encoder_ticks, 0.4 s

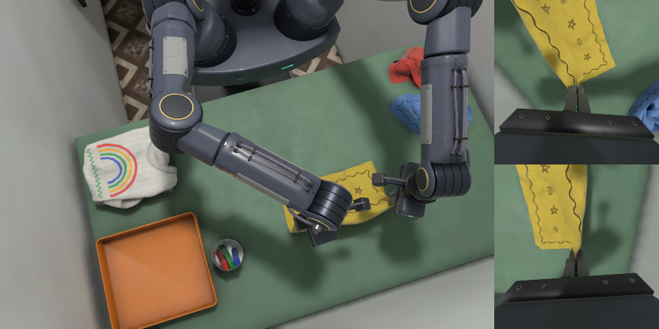R joints 3 71 55 56 -71 86 -46, 619 -37 127, 6 0 -100, 100 0 6, 2. L joints -6 54 0 60 -21 69 -108, 618 176 127, -1 0 -100, -85 52 1, 2. Torso joints 495. Base. Camera 653 -196 984, -24 7 -97, 29 96 0
2085,2860,2679,2688,1236,3023,1527,2,1984,2662,2045,2732,1806,2838,823,2,495,0,0,2048

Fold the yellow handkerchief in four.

2156,2815,2663,2896,1132,2877,1661,3,1998,2658,2052,2787,1792,2786,785,3,496,0,0,2048
